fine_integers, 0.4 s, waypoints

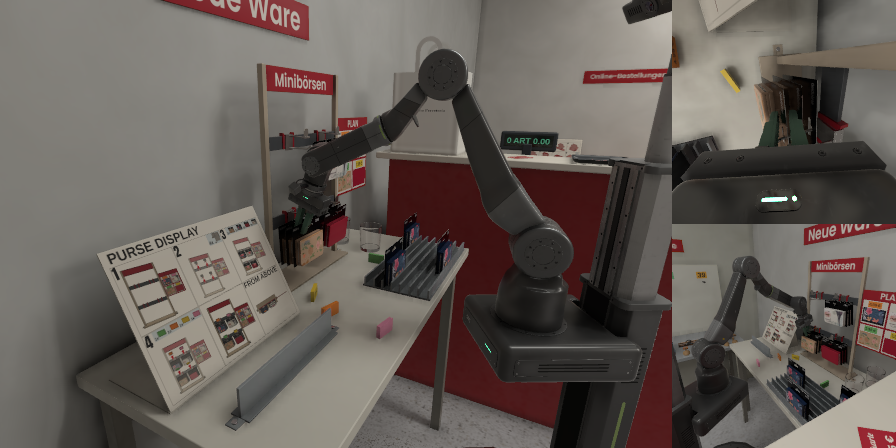R 617 -279 186, 29 -17 -94, 82 -47 34, 14. Base. Camera 534 813 524, -2 -96 -29, -100 2 1
61723,-27936,18610,24482,14195,2459,1401,0,0,0

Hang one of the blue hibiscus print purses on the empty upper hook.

61698,-27575,19204,24480,14194,2458,1401,1,-1,2
